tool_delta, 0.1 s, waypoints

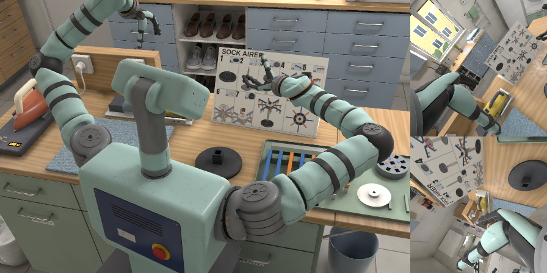R 114 646 1117, -44 -44 78, -48 85 21, 81, tips 13 -10 103, 18 89 104, 3 90 105. L -214 550 1166, 0 100 0, -49 0 -87, 81, tips 13 10 103, 18 -89 104, 3 -90 105. Base. Camera 1879, -4 64 77, 100 7 0

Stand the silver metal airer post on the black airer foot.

R615583401525602567500t500500500i500500500m500500500 L500500500500500500500 B501501500
